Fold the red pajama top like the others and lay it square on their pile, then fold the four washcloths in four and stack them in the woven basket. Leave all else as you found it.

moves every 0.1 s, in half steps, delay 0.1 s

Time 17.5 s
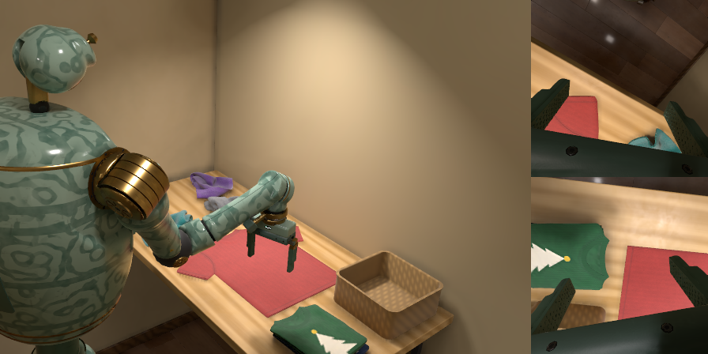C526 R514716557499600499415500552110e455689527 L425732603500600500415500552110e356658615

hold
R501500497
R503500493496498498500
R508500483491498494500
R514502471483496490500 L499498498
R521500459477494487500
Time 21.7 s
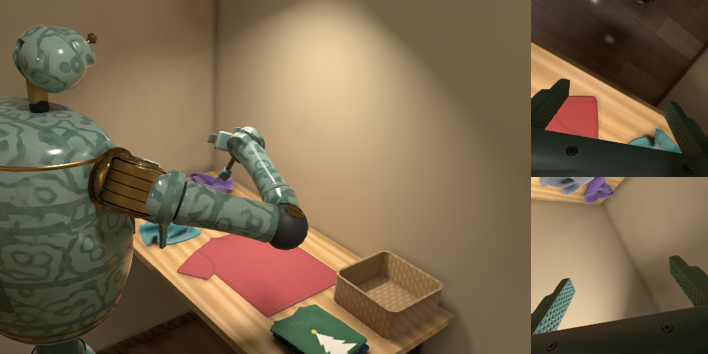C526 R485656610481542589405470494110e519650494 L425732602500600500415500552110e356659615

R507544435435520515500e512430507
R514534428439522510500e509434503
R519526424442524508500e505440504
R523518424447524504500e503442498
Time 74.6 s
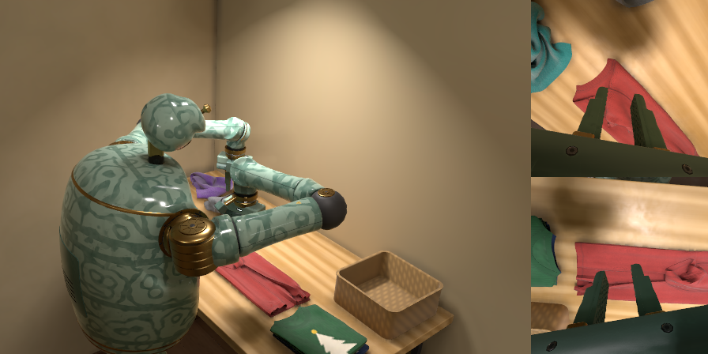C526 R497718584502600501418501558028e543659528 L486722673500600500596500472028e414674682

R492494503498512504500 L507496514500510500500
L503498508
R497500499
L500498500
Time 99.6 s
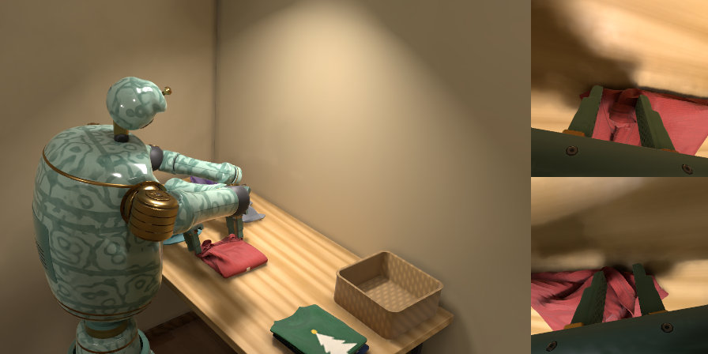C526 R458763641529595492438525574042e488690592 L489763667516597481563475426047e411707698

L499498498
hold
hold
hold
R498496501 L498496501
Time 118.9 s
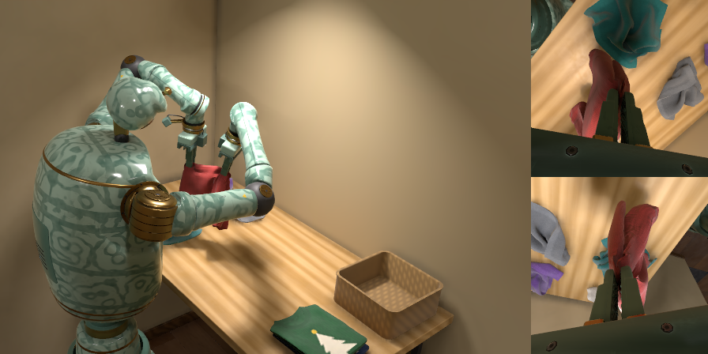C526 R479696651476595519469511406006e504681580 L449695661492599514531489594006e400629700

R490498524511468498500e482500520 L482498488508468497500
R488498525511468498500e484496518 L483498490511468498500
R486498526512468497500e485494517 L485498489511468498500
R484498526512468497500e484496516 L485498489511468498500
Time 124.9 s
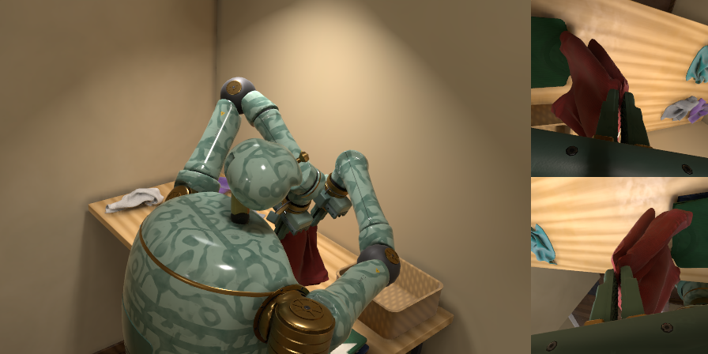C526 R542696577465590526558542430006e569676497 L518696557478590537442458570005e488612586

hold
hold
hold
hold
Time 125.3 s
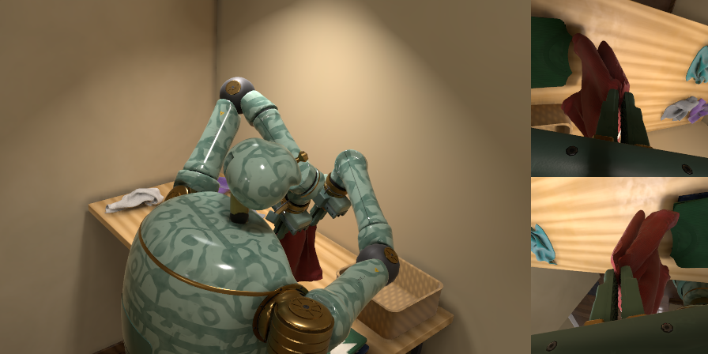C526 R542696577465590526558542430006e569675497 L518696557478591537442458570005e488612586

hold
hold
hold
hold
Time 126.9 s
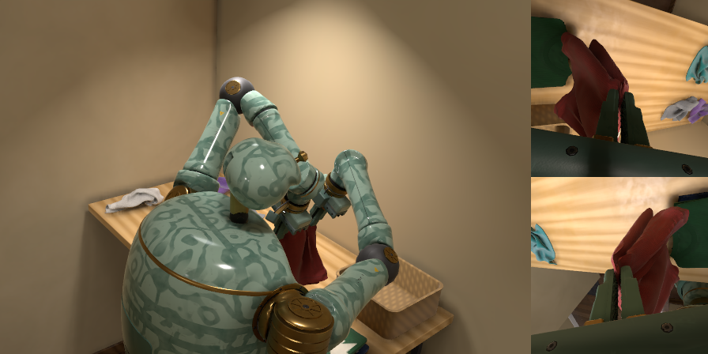C526 R542696578465590526558542430006e569675497 L518696557478591537442458570005e488612586

hold
hold
hold
hold
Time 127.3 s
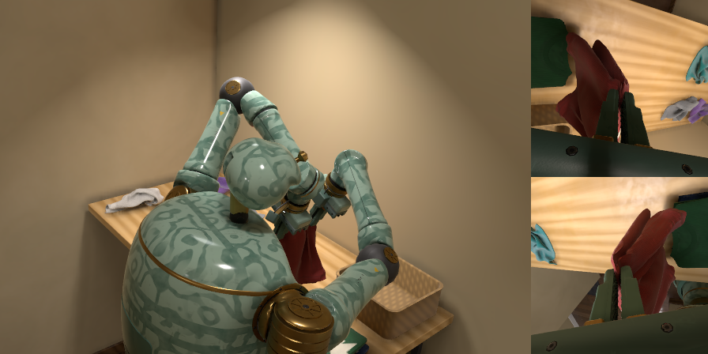C526 R542696578465590526558542430006e569675497 L518696557478591537442458570005e488612586

hold
hold
hold
hold
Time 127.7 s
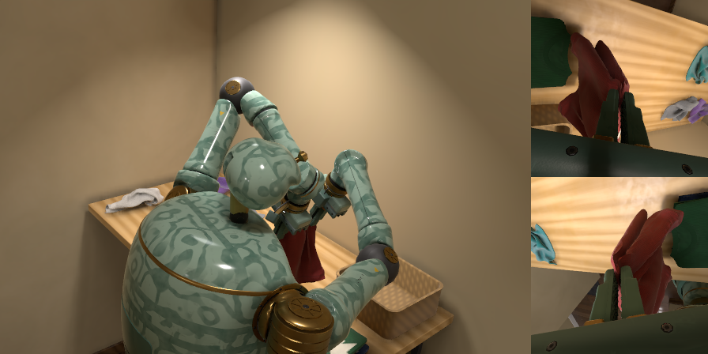C526 R542696578465590526558542430006e569675497 L518696557478591537442458570005e488612586

hold
hold
hold
hold
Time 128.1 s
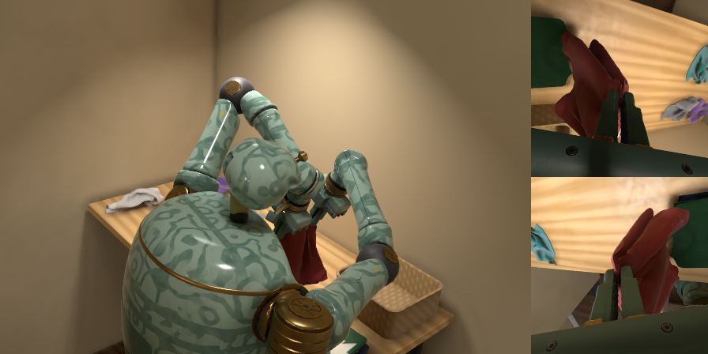C526 R542696578465590526558542430006e569675497 L518696557478591537442458570005e488612586

hold
hold
hold
hold
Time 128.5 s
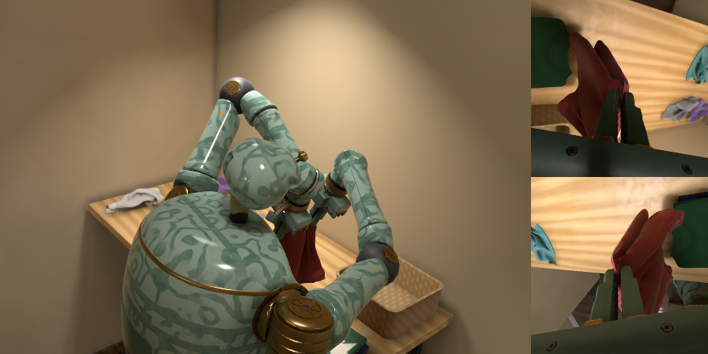C526 R542696578465590526558542430006e569675497 L518696557478591537442458570005e488612586

R498506497 L498506497
R495514496 L495514496
R495518496500498500500 L494518495502498499500
R494520495 L495522493
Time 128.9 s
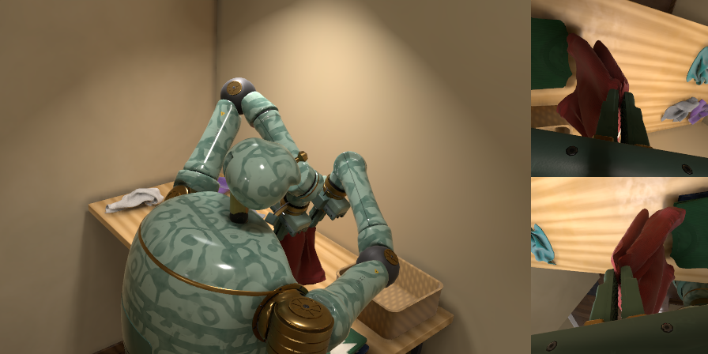C526 R541697577465590526558542430006e569677497 L517697557478591537442458570005e489613586

R494524492502498499500 L497524492500498500500
R495528493502496499500 L497526492500498500500
R497528495 L499530491501498497500
R498530494502498499500 L500532490501496497500
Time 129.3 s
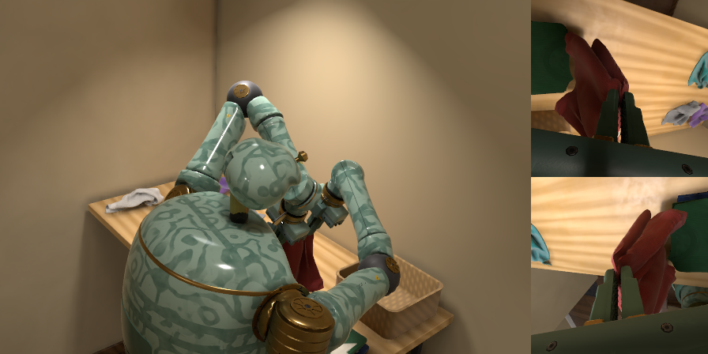C526 R541703576465590525560542432006e570682496 L517703556478590537441458568005e494615585

R505534487502496499500 L507532486
R514536478 L514532478500498500500
R519534475500498500500 L521532474502498499500
R521530471502496499500 L523530470501498497500
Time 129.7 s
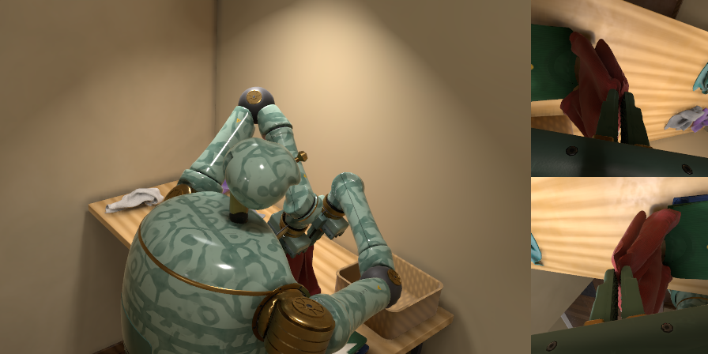C526 R542710574465590525561542433006e572688493 L518710553478590537439458567005e502618582

R525524469 L526526468499498498500e545522477
R526522468 L526522468e542522476
R529520468 L529520468e540518473
R528518466 L531518467e537518470
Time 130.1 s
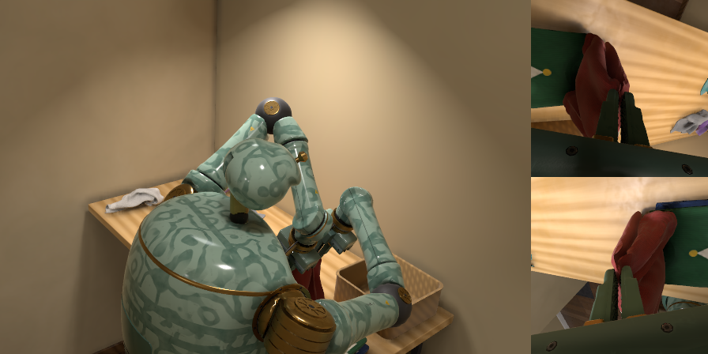C526 R548717567465590526562543434006e577694486 L524716546478590537438458566005e512622576

R526520468 L528520466
R527522469 L526522468
R527522469 L527522469
R527524469 L527524469
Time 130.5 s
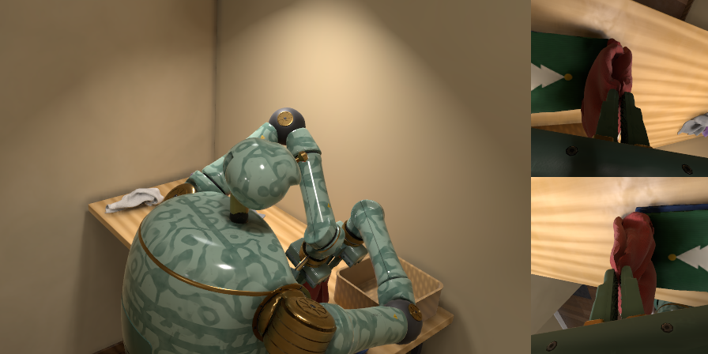C526 R554721560465590526562543434006e581698478 L531721539478590537438458566005e520626569

R526524470 L526526470
R526526470 L526526470
R524528471 L526526470
R524528471 L524528471
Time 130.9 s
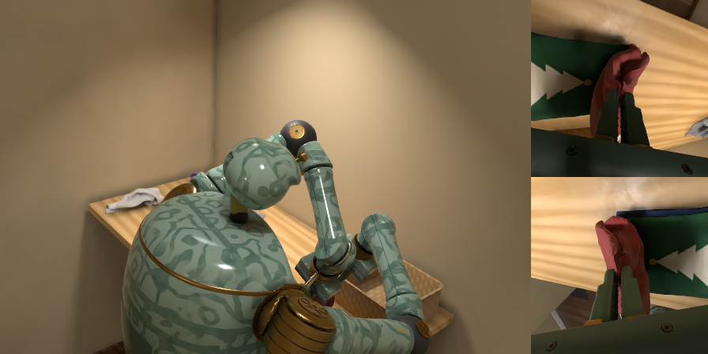C526 R560727553465590526562543434006e584703471 L537727532478590537438458566005e527631562

R525528473 L522530473
R524530474 L524530474e524538479
R522532475 L524532474e524546489
R522534475 L522534475e522548490
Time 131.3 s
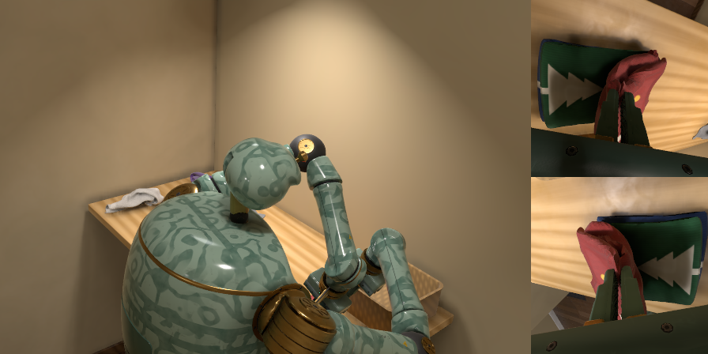C526 R566734547465590526562543434006e585707464 L542734526478590537438457566005e532638556

R520534476499500498500 L522534475e520546486
R520534476 L520534476e517550489
R519534478 L519534478e516552492
R518534480 L517534479e514558495
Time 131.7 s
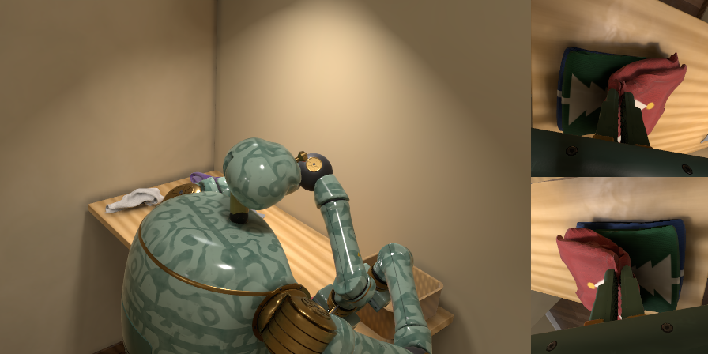C526 R571742542466591525562542434006e585712458 L547742520478590537438458566005e537650554

R513532484 L514532481e511554498
R511530485 L511530485e509546492
R513528487 L511528488e505540494
R512524489 L509526489e503542498
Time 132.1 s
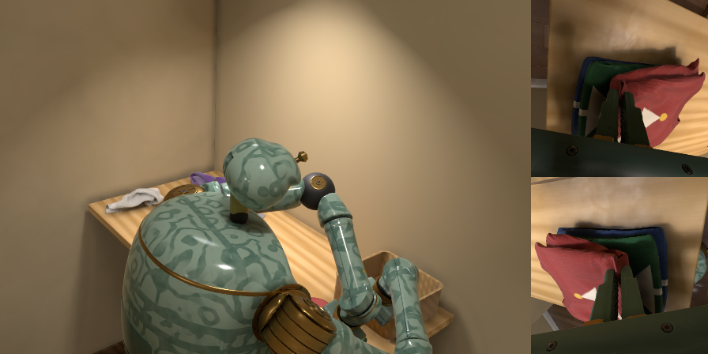C526 R574749538466591525562542434006e583716453 L551749516478590537438458566005e540661552

R506524491 L508524490e502534496
R504520492 L506520491e503524491
R504516492 L504516492e503524493
R505514494 L505514494e500522500
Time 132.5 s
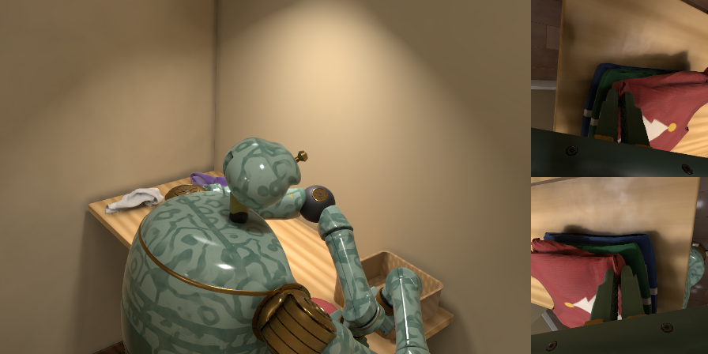C526 R576754536465590525562542434006e582718451 L553754514478590537438457566006e540669551

R502510496 L502510496e500514500
Le499508503
hold
hold
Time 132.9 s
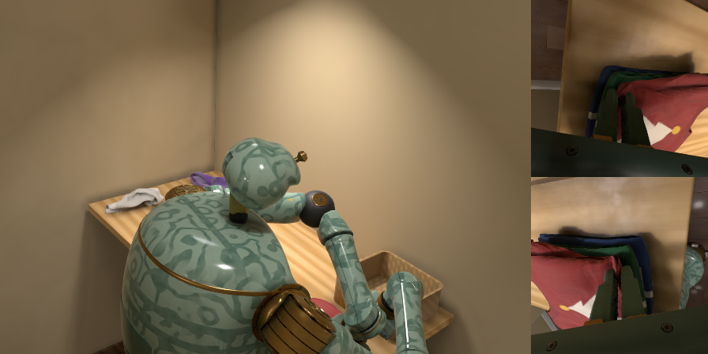C526 R577756535465590525562542434006e582719450 L554756513478590538438457566007e540671550

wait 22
R503502498500502500500 L502504499
R505500497 L502502496497500499500
R505498494497502499500 L502500496497502499500
R509496492497502499500 L504500495
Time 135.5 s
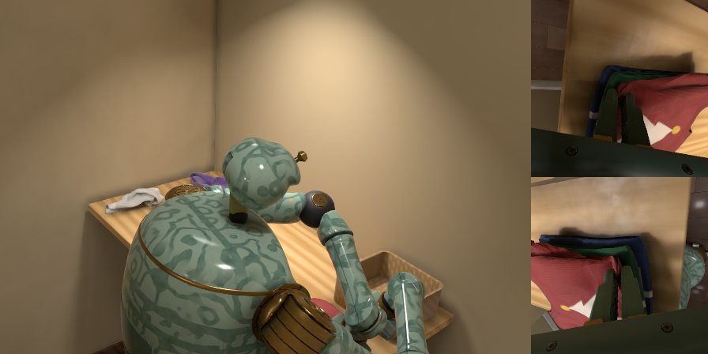C526 R577756535465590526562543434006e582719450 L554755513478590537438457566006e540671550

R509496492 L505498494497502499500
R507496493500502500500 L504498495497502499500
hold
hold
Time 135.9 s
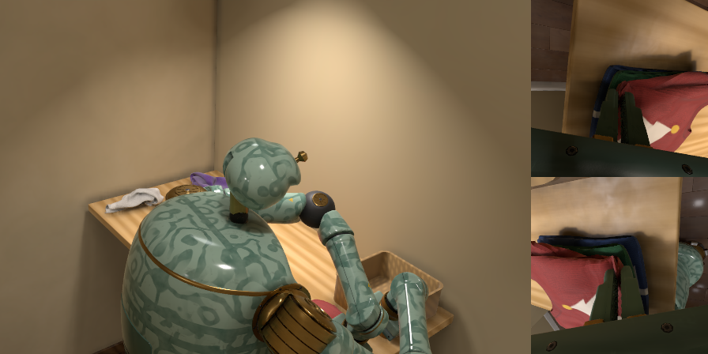C526 R579755533465590526560542433006e583719449 L555755512478590537439458567006e540671550

hold
R500498500
R500498500498500501524 L499500498498500501524
hold
hold
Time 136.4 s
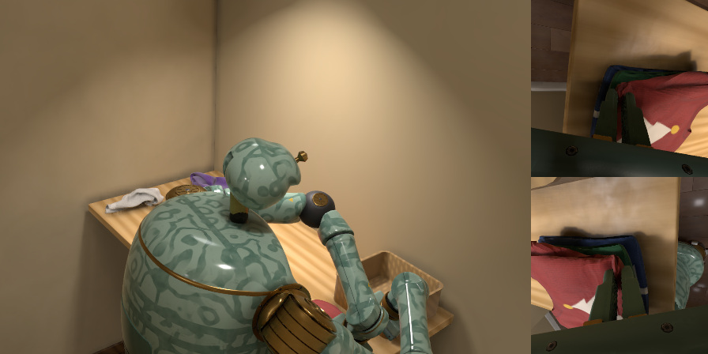C526 R579755533465590525560542432020e583718449 L555755512478591536439458568019e540671550

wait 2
L500500500
R499498498 L500498500
R501490494499500498500 L502492496499500498500
R506478491498500497500 L504484492
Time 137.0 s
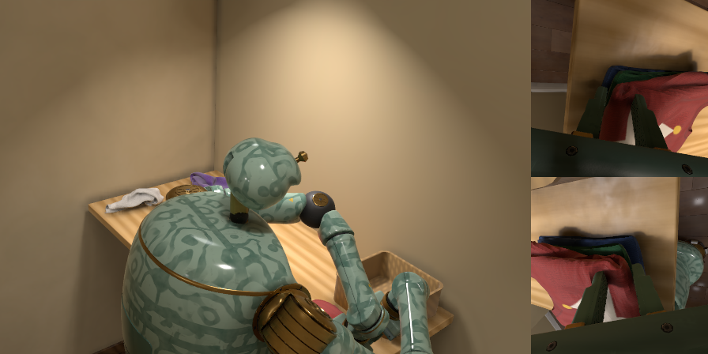C526 R579754533465590525560542432030e583718449 L555755512478591536440458568030e540671550

R509470489495500496500 L508476490498502497500
R509464489494500495500e516478501 L509472489497502495500
R506462491492504491500e516474506 L507468493495500496500
R505462497488508489500 L504466495492500496500
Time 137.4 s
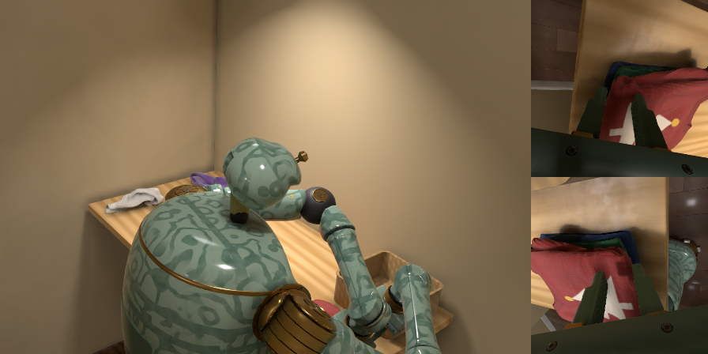C526 R581748531468592522561538431030e586714448 L557750510481592534439461569030e540668550

R507462503485510486500 L497466499489502491500
R509462506483512482500 L491464504487502487500
R508462509483512482500 L485464510484500487500
R508462509484514480500 L480466514483500485500
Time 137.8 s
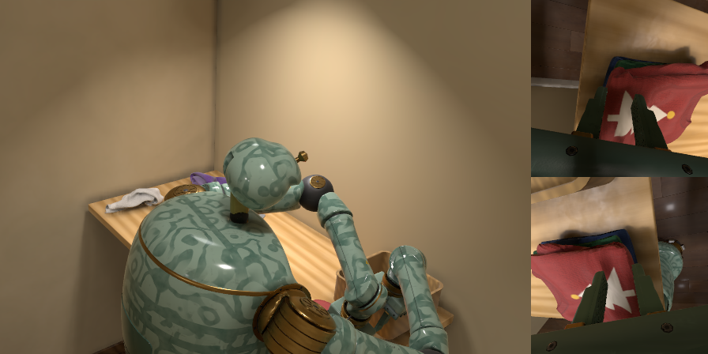C526 R582740531480597514559524423030e591705452 L556742510487595527438471573030e539662557

R510464508484514480500 L475468517484502484500
R509466506483514482500 L474468518485502486500e472488562
R506466501487516487500 L472468519485502489500
R503464498492520491500 L473466521485500489500
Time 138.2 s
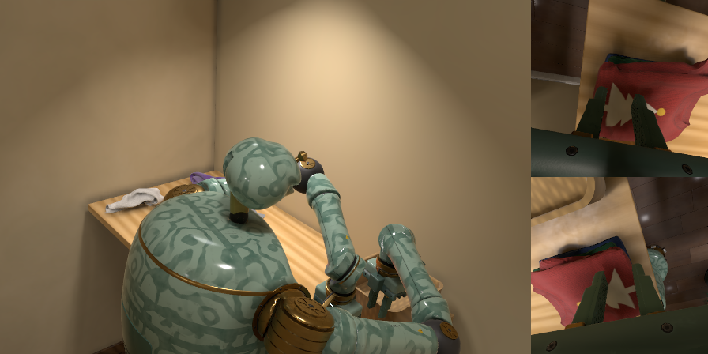C526 R585732533495600503552505415030e593693460 L551735513499599515436488576030e533657571

R502464496494524495500 L473464521487500492500
R502464496499528498500 L473464521492500496500
R504466495500528500500 L474464522494500499500
R506466491498528501500 L474464522497500502500
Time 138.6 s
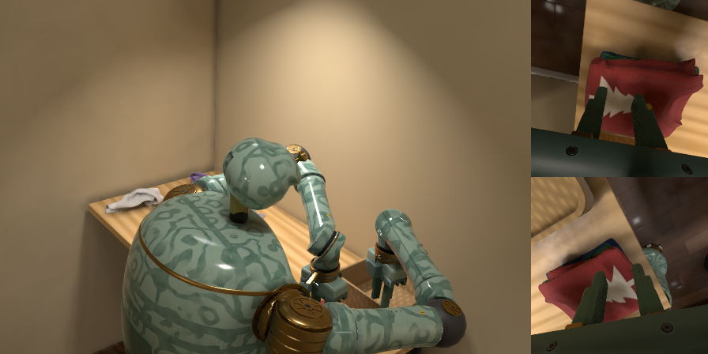C526 R585724532500600500535500406030e595683461 L545727518506600505436500577030e526654583

R507466488498528501500 L473464524498500504500
R505466487500528500500 L473462524498500504500
R506468484500528500500 L471462525499500506500
R508470483500528500500 L471464525499500506500
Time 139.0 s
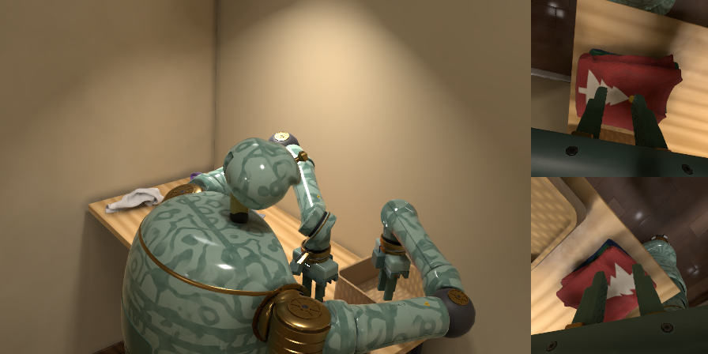C526 R587716530500600500514500401030e597675459 L540719523504600502436501577030e518648590

R508472483500526500500 L473466524498500504500e465488526
R506476484497522499500 L476470521
R505478487497520499500 L480474521499500503500
R505482487500518500500 L482476517498500504500
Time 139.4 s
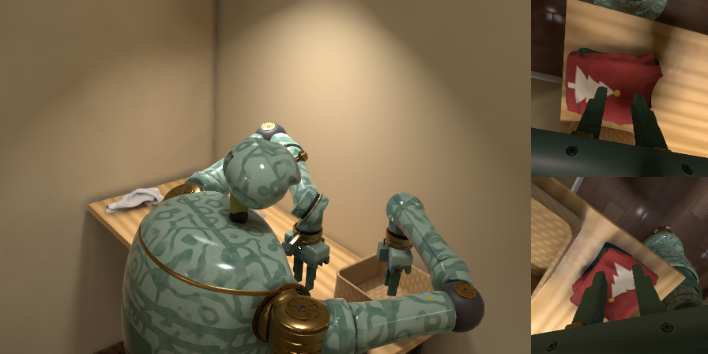C526 R589710526500600499494499400030e598668455 L534711529502600501436501577030e510644596

R504486488500514500500e504494488 L485480513
R502490489500510500500 L488486511
R501494494 L493492505
hold
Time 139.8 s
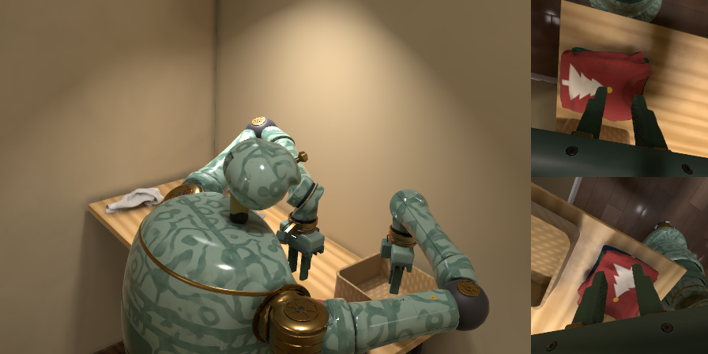C526 R589707524500600500483500402030e599666453 L530707532500600499436501577030e504642599

L500500500
hold
hold
hold
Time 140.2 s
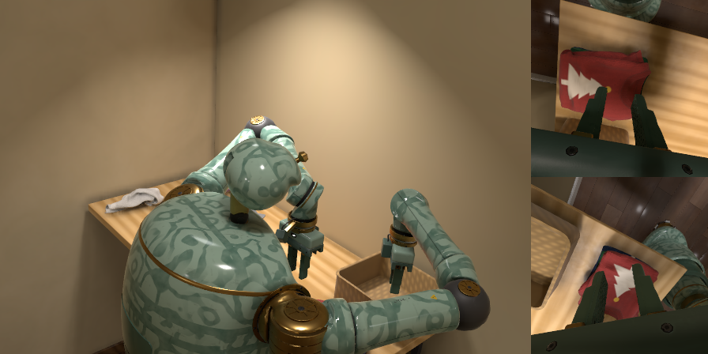C526 R590707524500600500482500402030e599665453 L530707532500600499436501577030e504642599

R499498506501496502486 L497500499498504501470
R499500513503494501500 L494502499498510501500
R498500518504490499500 L493506500497514502500
R496500522506488501500 L492508498496518501500
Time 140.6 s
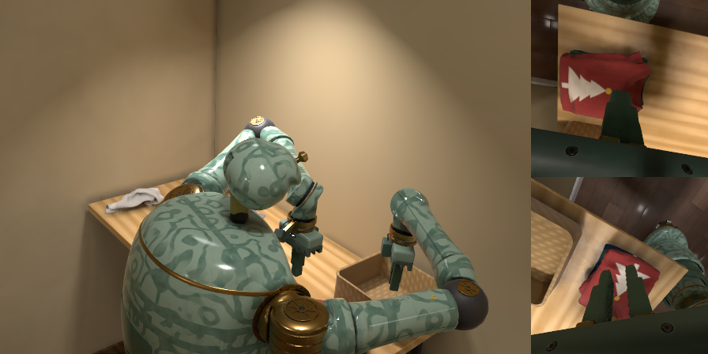C526 R590707525500600501486501401016e599666454 L530707532499600498440501580000e504643600

R495504525507486503500 L491508497494522502500
R496506529507484503500 L489510498494524502500
R495508535508482502500 L487514499494526502500
R492510537508480502500 L484516499492530503500
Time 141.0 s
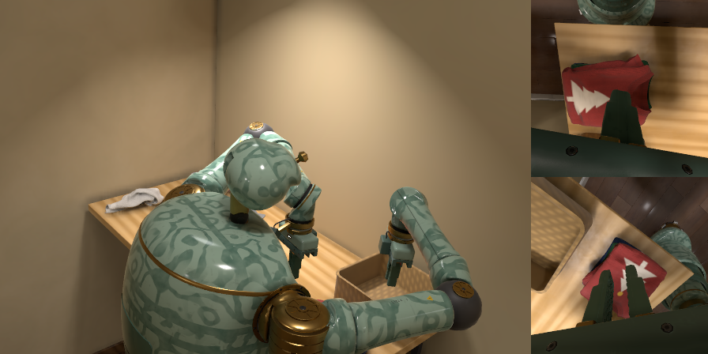C526 R589708532497600505497505400016e598669458 L528710532497600494455504589000e503647602

R492514537509478503500 L484518499492532503500
R493516539511478502500 L486520497492532503500
R492518537511478502500 L486522497492532503500
R489520537509478503500 L484524499492532503500e498546508
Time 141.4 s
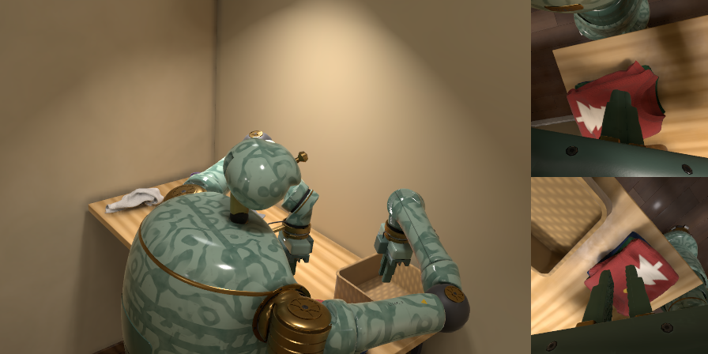C526 R587711540494599511514512402016e595676463 L525714532493599489478509597000e503655605

R487522538509478503500 L484524499492532503500
R488524535511478502500 L484526499492532503500
R486526533511478502500 L484526499492532503500
R485528532511478502500 L486526497492532503500
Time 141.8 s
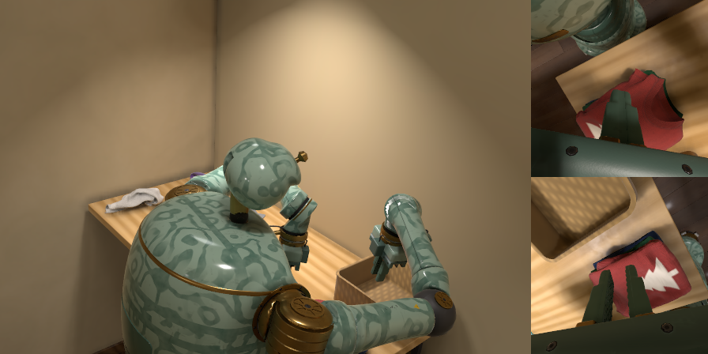C526 R585717548489598517531519407016e592683469 L521720532487598486503515599000e502664607

R484528533511478502500 L484528499492534503500
R483528531509478503500 L484530499492534503500
R481530530508478502500 L486530497491532501500
R480530528510480500500 L486530497490530500500
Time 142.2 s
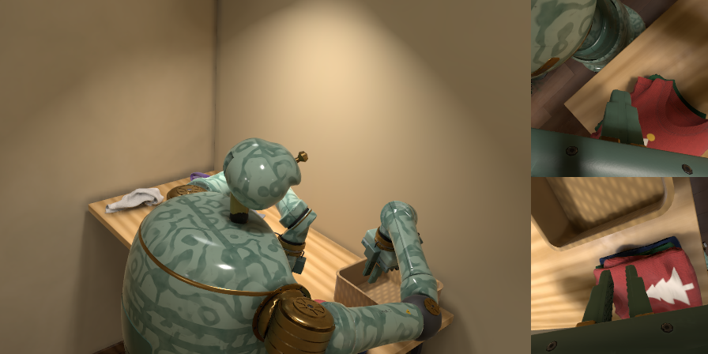C526 R581724556483596521546526415016e588690473 L518727531481597483527521594000e501673607

R480530528508486502500 L486532497488530501500e485550503
R478534527506490501500 L486534497488532501500
R479540526 L486536497489530498500
R480542524 L486538497489528498500
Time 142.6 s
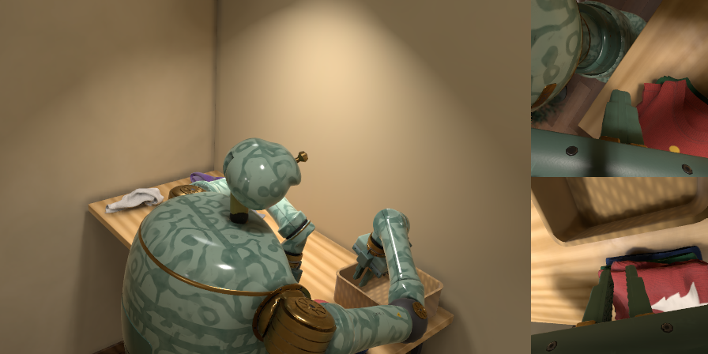C526 R577732562480595523554531422016e583696478 L515734531476595480549529582000e498683608

R480542521 L486536497489528498500
R484540518 L489532498489524498500
R487536516 L492528498492520498500
R489530515 L493526497493518500500
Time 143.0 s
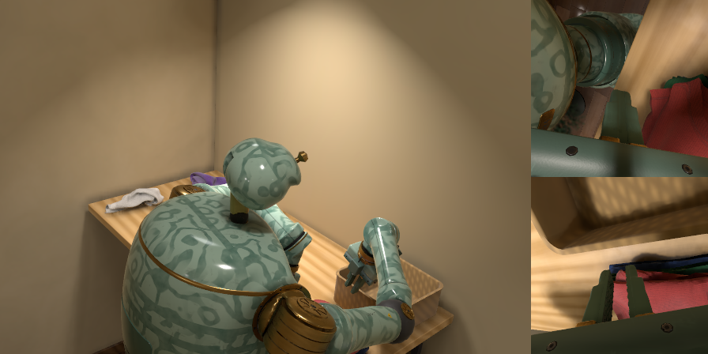C526 R573741567480595523554530422016e578700482 L513742531473594477564535568000e494692607

R491526511 L493520497494514499500
R491520508 L494516499496510498500
R495510503 L497508499497506499500
hold
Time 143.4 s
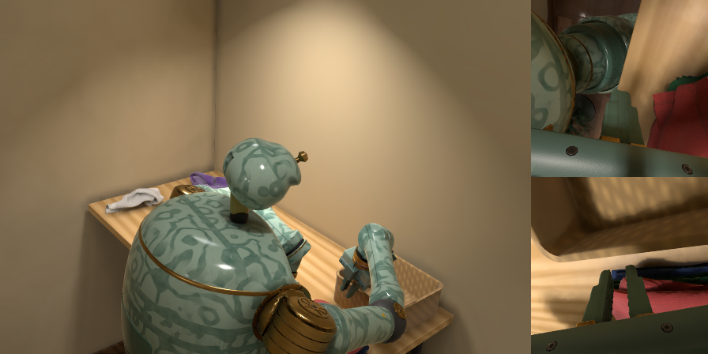C526 R571747569480595523554530422016e574702484 L512747530471593476571538560000e492697607

hold
hold
R497508502 L500508500
R495516503 L503520501
